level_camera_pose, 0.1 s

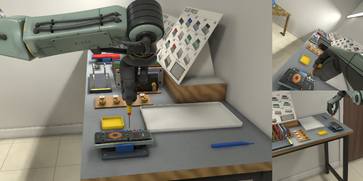R -17 277 694, -4 99 12, -5 -12 99, 1, tips 21 45 148, 31 67 151, 8 62 149, -14 50 70. Base. Camera 425, 0 35 94, 100 0 0
R496569424496599512495488599001t500500500i500500500m500500500r500500500 B500500500

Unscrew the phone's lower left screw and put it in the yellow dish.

R495569424501599512525488596000t501505498i499494498
